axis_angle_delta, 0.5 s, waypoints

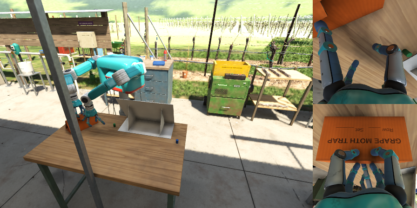R 509 24 106, 4 23 -97, -61 78 16, 39, tips 0 -26 123, 27 0 123, 0 26 123, -26 0 124. L 493 158 72, 0 0 -100, -95 -30 0, 50, tips 0 32 123, 92 0 112, 0 -31 123, -96 0 109. Base. Camera 1036 1110 762, -73 -49 -48, -56 83 -1

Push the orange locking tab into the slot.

right position: 0.0 0.0 -0.2; rotation: 0.80 0.60 -0.03 0.5; gripper: 3.9; thumb: 0.0 0.0 0.0; index: -0.2 0.0 -0.1; middle: 0.0 0.0 0.1; ring: -0.1 0.0 0.0
left position: -0.1 -1.0 -0.4; rotation: -0.95 -0.29 0.09 2.2; thumb: 0.0 0.0 0.0; index: 0.5 0.0 -0.5; middle: 0.0 0.1 0.0; ring: 0.0 0.0 0.0
base: 0.0 0.0 0.0
